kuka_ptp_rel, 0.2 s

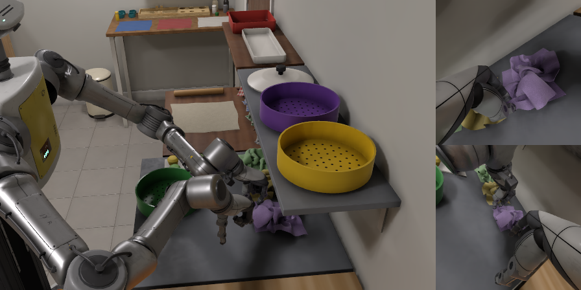R joints 49 58 -62 117 50 -53 33, 623 -168 94, 0 0 -100, 77 64 0, 57, tips 10 0 134, 16 100 136, 6 47 80, -11 43 71. L joints 51 18 -61 83 16 -83 78, 711 13 26, 0 0 -100, -98 -17 0, 0, tips 18 -44 133, 18 -60 134, 7 -48 68, -12 -47 60. Torso joints 735. Base. Camera 524 -1027 919, 6 84 -54, 100 -9 -3

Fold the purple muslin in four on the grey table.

R: PTP_REL {A1 0.23, A2 -1.17, A3 -0.16, A4 -1.28, A5 -0.32, A6 -0.17, A7 0.26}
R: GRIP(51.1)
R: SET_thumb({thumb_x -0.1, thumb_y 0.1, thumb_z 0.6})
R: SET_index({index_x 0.1, index_y -0.5, index_z 0.7})
L: PTP_REL {A1 -0.15, A2 0.79, A3 -0.07, A4 1.09, A5 0.47, A6 0.82, A7 -1.50}
L: GRIP(0.3)
